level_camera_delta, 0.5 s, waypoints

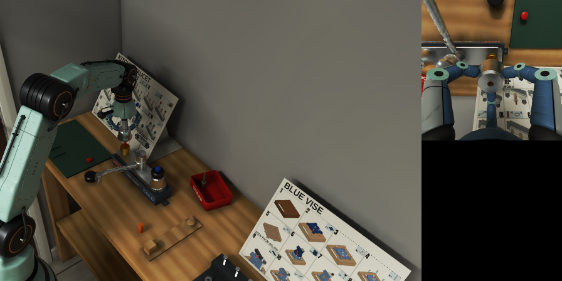R -217 961 1178, 0 100 -1, -22 1 97, 42, tips 0 -31 133, 24 14 132, -24 14 132. Base. Camera 1125, 7 63 77, 99 -11 0

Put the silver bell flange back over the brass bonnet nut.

R499549502500500500485t500507497i493495497m508495497 B500500500
